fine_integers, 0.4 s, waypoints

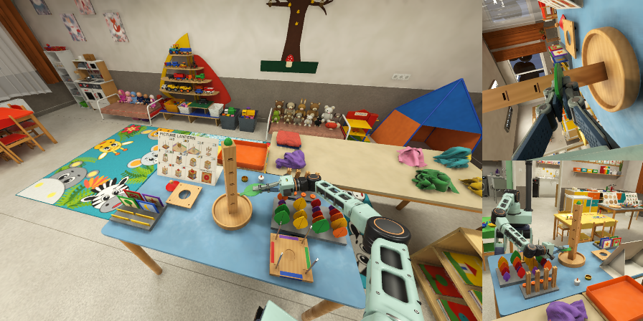R 490 392 151, -49 85 -20, 17 -14 -98, 3. Base. Camera -8 180 794, 65 40 -64, 52 -85 0
48995,39244,15132,-17087,-5283,3223,266,0,0,0

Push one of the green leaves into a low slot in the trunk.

47197,40727,14631,-16998,-5304,3302,45,-10,-15,0
